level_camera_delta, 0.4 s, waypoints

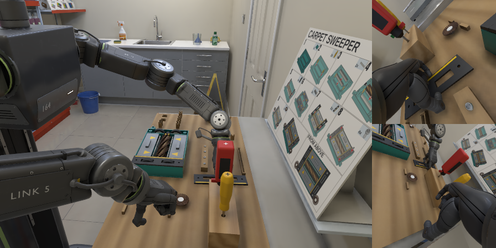R -58 408 381, 0 100 0, 77 0 64, 36, tips 12 6 94, 13 73 95, 5 37 62, -9 34 55, -18 33 50. L 112 538 660, 0 100 0, 1 0 100, 26, tips 13 -13 91, 13 -67 91, 5 -37 59, -8 -35 52, -18 -33 47. Base. Camera 548, 1 44 90, 100 -1 0

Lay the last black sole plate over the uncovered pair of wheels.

R500500500500500500501t500500500m500500499l500500500 L500480501500500500485t500494499i500506499m500500499r500500500l500499499 B500500500
